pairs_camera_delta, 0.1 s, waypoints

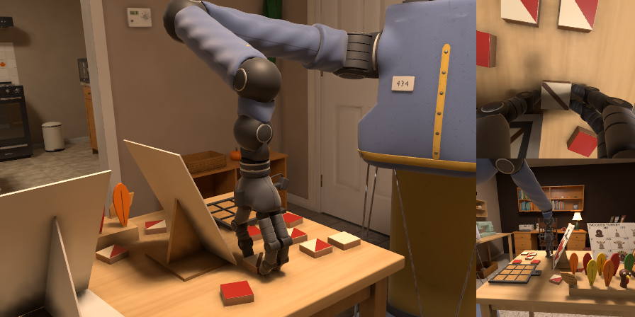R 43 203 914, 5 97 23, 58 16 -80, 51, tips 0 -38 177, 15 36 178, -15 37 178. Camera 435, -4 -97 -23

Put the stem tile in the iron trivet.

position x=+0 y=-1 z=-1 rotation rx=+0.0 ry=-0.1 rz=+0.0 grip=-20 thumb thumb_x=+0 thumb_y=+23 thumb_z=-8 index index_x=+0 index_y=-17 index_z=-5 middle middle_x=+0 middle_y=-18 middle_z=-5
